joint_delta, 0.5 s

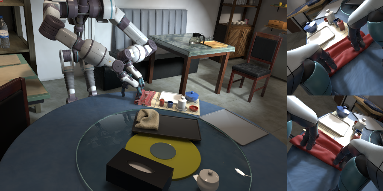R joints 109 17 -119 91 69 -28 36, 667 154 31, -12 1 -99, 57 82 -6, 75, tips 22 10 153, 30 105 155, 6 105 154. L joints 46 49 -51 126 14 -98 99, 563 231 33, 2 -10 -100, -73 -68 6, 74, tips 21 -10 153, 30 -105 155, 6 -104 155. Torso joints 483. Base. Camera 2048 -608 794, -76 48 -43, 49 86 9

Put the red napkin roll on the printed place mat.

R497479504466532501472501t500500500i500500500m500501500 L503512511481516526489503t500500500i500500500m500494501 B500500500
